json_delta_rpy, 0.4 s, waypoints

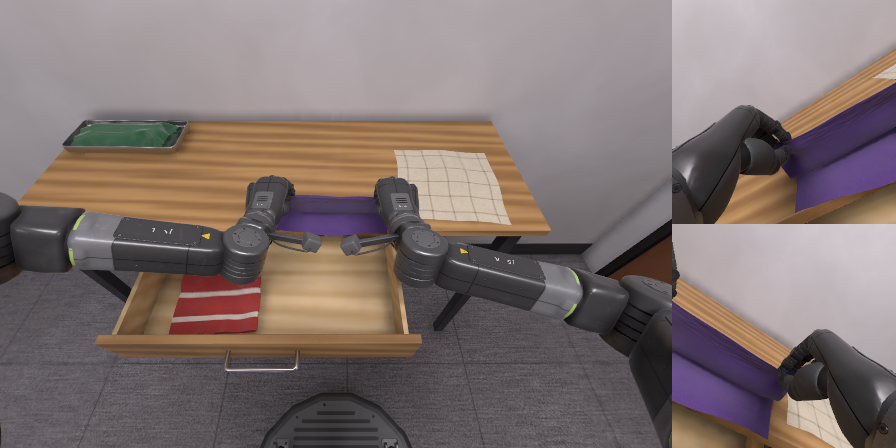R 522 -91 896, 58 9 -81, 81 2 59, 0, tips 13 48 122, 17 57 126, 4 54 125, -13 49 121, -27 52 110. L 528 107 893, 58 -9 -81, -81 1 -58, 0, tips 16 -52 121, 24 -57 126, 3 -52 124, -13 -49 121, -28 -51 110. Base. Head 0 50. Camera 87 0 1379, 61 0 -79, 0 -100 0

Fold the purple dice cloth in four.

{"right": {"position": {"x": -17.9, "y": -0.1, "z": -39.0}, "rotation": {"roll": 0.5, "pitch": -5.5, "yaw": -0.1}, "thumb": {"thumb_x": 5.6, "thumb_y": 22.8, "thumb_z": -12.2}, "index": {"index_x": 2.6, "index_y": -18.3, "index_z": -7.2}, "middle": {"middle_x": 0.7, "middle_y": -7.5, "middle_z": -3.5}, "ring": {"ring_x": 0.0, "ring_y": -0.1, "ring_z": 0.0}}, "left": {"position": {"x": -16.5, "y": -0.3, "z": -36.7}, "rotation": {"roll": -0.5, "pitch": -6.0, "yaw": 0.0}, "thumb": {"thumb_x": 2.6, "thumb_y": -18.5, "thumb_z": -10.5}, "index": {"index_x": -4.8, "index_y": 18.2, "index_z": -7.8}, "middle": {"middle_x": 0.8, "middle_y": 5.2, "middle_z": -2.7}, "ring": {"ring_x": 0.0, "ring_y": 0.1, "ring_z": 0.0}, "little": {"little_x": 0.1, "little_y": 0.0, "little_z": 0.0}}, "base": {"forward": 0.0, "left": 0.1, "turn_left": 0.0}}
